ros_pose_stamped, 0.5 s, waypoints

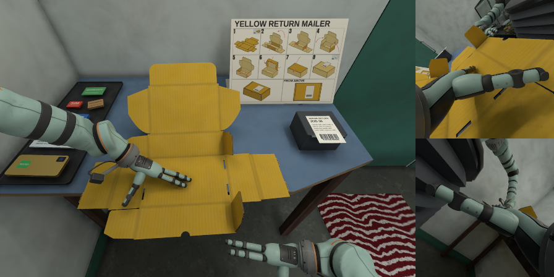R 294 -105 734, 11 58 -80, 15 79 59, 81, tips 100 -4 40, 23 120 81, 3 128 87. L 461 146 781, -11 -4 -99, 2 100 -4, 81, tips 90 13 58, 24 -124 77, 4 -134 78. Base. Head 0 35. Camera 192 0 1286, 67 0 -74, 0 -100 0
right_pose: {position: {x: 0.2942, y: -0.1053, z: 0.7345}, orientation: {x: 0.089, y: 0.945, z: 0.312, w: 0.029}}
right_gripper: {position: 0.0806}
right_thumb: {thumb_x: 0.0996, thumb_y: -0.0044, thumb_z: 0.0402}
right_index: {index_x: 0.0229, index_y: 0.1204, index_z: 0.0813}
right_middle: {middle_x: 0.0034, middle_y: 0.1277, middle_z: 0.0874}
left_pose: {position: {x: 0.4615, y: 0.1459, z: 0.7815}, orientation: {x: -0.012, y: -0.998, z: 0.021, w: 0.057}}
left_gripper: {position: 0.0806}
left_thumb: {thumb_x: 0.0903, thumb_y: 0.0131, thumb_z: 0.0581}
left_index: {index_x: 0.0236, index_y: -0.1237, index_z: 0.0773}
left_middle: {middle_x: 0.0036, middle_y: -0.1344, middle_z: 0.0783}
base: {forward: 0.0000, left: 0.0000, turn_left: 0.000}
head: {pan: 0.002, tilt: 0.612}

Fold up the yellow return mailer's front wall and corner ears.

right_pose: {position: {x: 0.3168, y: -0.0176, z: 0.7067}, orientation: {x: 0.142, y: 0.884, z: 0.441, w: 0.070}}
right_thumb: {thumb_x: 0.0995, thumb_y: -0.0062, thumb_z: 0.0393}
right_index: {index_x: 0.0229, index_y: 0.1205, index_z: 0.0812}
right_middle: {middle_x: 0.0033, middle_y: 0.1301, middle_z: 0.0840}
left_pose: {position: {x: 0.4612, y: 0.1478, z: 0.7744}, orientation: {x: -0.009, y: -0.998, z: -0.003, w: 0.062}}
left_thumb: {thumb_x: 0.0902, thumb_y: 0.0146, thumb_z: 0.0574}
left_index: {index_x: 0.0221, index_y: -0.1277, index_z: 0.0703}
left_middle: {middle_x: 0.0001, middle_y: -0.1171, middle_z: 0.0969}
